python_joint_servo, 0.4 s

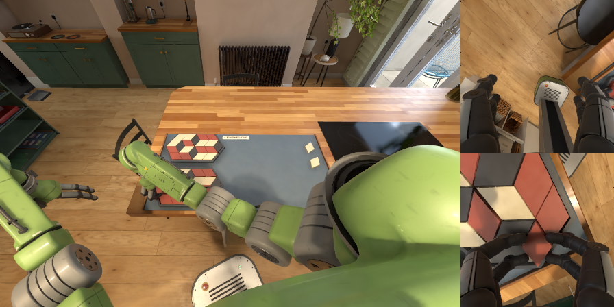R joints -35 25 28 53 131 133 42, 519 110 32, 1 0 -100, -56 83 0, 26, tips 18 -22 131, 18 20 131, -18 20 131, -18 -21 132. L joints 23 0 80 36 68 -158 152, 507 382 153, 0 0 -100, 29 -96 0, 126, tips 18 74 147, 18 -74 147, -18 -74 147, -18 74 147. Torso joints 806. Base. Head -25 53. Camera 102 -29 715, 55 -25 -80, -42 -91 0
right.servo_j([-0.612, 0.439, 0.485, 0.922, 2.285, 2.322, 0.734])
right.gripper.move(0.026)
right.move_thumb(0.018, -0.022, 0.131)
right.move_index(0.018, 0.020, 0.131)
right.move_middle(-0.018, 0.020, 0.131)
right.move_ring(-0.018, -0.021, 0.132)
left.servo_j([0.407, 0.007, 1.405, 0.621, 1.195, -2.752, 2.656])
left.gripper.move(0.126)
left.move_thumb(0.018, 0.074, 0.147)
left.move_index(0.018, -0.074, 0.147)
left.move_middle(-0.018, -0.074, 0.147)
left.move_ring(-0.018, 0.074, 0.147)
torso.move(0.806)
base.move(0.000, 0.000, 0.000)
head.move(-0.431, 0.918)

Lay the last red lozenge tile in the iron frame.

right.servo_j([-0.612, 0.440, 0.486, 0.921, 2.284, 2.324, 0.734])
right.gripper.move(0.025)
right.move_thumb(0.018, -0.023, 0.131)
